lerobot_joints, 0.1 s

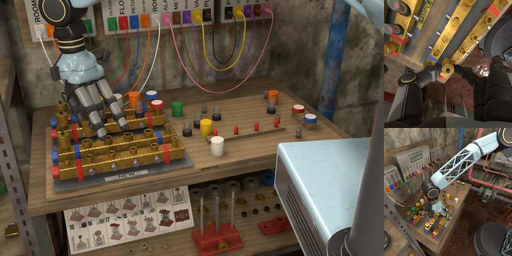R joints -26 60 39 74 -38 62 -154, 609 586 163, -3 -4 -100, -72 -69 5, 24, tips 0 -25 175, 30 106 171, 0 22 177, -30 100 174. Torso joints 589. Camera -328 396 630, 88 -7 -48, -9 -100 -2
{"j1.pos": -25.6, "j2.pos": 60.1, "j3.pos": 38.9, "j4.pos": 74.4, "j5.pos": -38.3, "j6.pos": 61.8, "j7.pos": -153.8, "grip.pos": 16, "thumb_x.pos": 0.0, "thumb_y.pos": -25.3, "thumb_z.pos": 175.0, "index_x.pos": 30.3, "index_y.pos": 106.3, "index_z.pos": 171.4, "middle_x.pos": 0.0, "middle_y.pos": 22.2, "middle_z.pos": 177.1, "ring_x.pos": -30.3, "ring_y.pos": 100.5, "ring_z.pos": 174.4, "t1.pos": 588.9}

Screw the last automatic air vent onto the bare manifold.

{"j1.pos": -28.9, "j2.pos": 62.1, "j3.pos": 40.4, "j4.pos": 73.2, "j5.pos": -41.0, "j6.pos": 62.3, "j7.pos": -160.5, "grip.pos": 6, "thumb_x.pos": 0.0, "thumb_y.pos": -4.2, "thumb_z.pos": 166.9, "index_x.pos": 30.3, "index_y.pos": 108.5, "index_z.pos": 170.4, "middle_x.pos": 0.0, "middle_y.pos": -9.8, "middle_z.pos": 162.1, "ring_x.pos": -30.3, "ring_y.pos": 100.4, "ring_z.pos": 174.4, "t1.pos": 588.9}
